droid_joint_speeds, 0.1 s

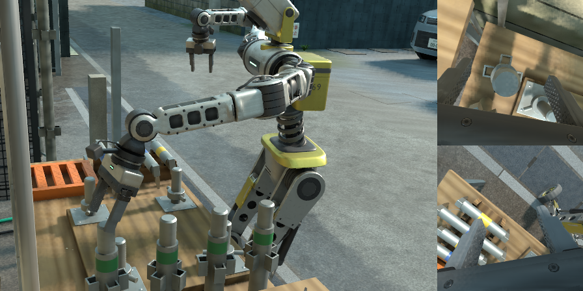R joints 51 120 -38 135 109 -99 -43, 198 -424 444, -12 -17 -98, -91 41 4, 64. L joints 94 59 -108 52 -86 56 -166, 582 553 320, 39 14 -91, 33 -94 0, 90. Torso joints 413. Base. Camera 564 1470 814, -22 -91 -34, -98 21 6

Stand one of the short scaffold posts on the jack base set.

[0.02, 0.02, -0.02, 0.01, 0.00, 0.01, -0.01, 0.42, -0.32, -0.07, 0.03, -0.12, 0.06, -0.29, -0.03, 0.18, 0.001, 0.000, 0.000, 0.00]
